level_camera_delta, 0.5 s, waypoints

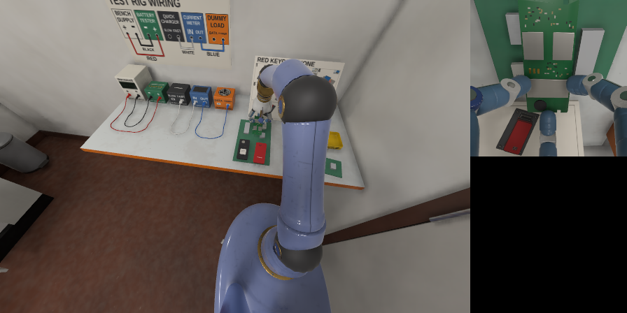R 118 537 601, -1 97 22, -78 -14 61, 39, tips 0 -28 146, 24 14 146, -24 13 146. Base. Camera 618, 0 82 57, 100 0 0

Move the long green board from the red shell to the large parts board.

R451541535476500499485t500506498i491494497m509495497 B500500500
